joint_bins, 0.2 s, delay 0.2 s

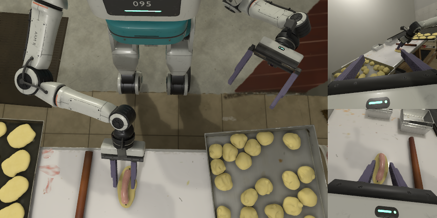R joints 63 21 -77 96 -161 82 76, 620 -66 851, 74 -5 -68, -6 -100 0, 48. L joints -27 14 60 136 110 -73 120, 344 321 1019, 81 -58 -7, -58 -80 -18, 128. Torso joints 315. Camera 575 64 1766, -23 0 -97, -2 100 0

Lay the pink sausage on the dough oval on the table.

137 130 131 145 132 144 130 175 128 127 128 128 128 128 127 255 129
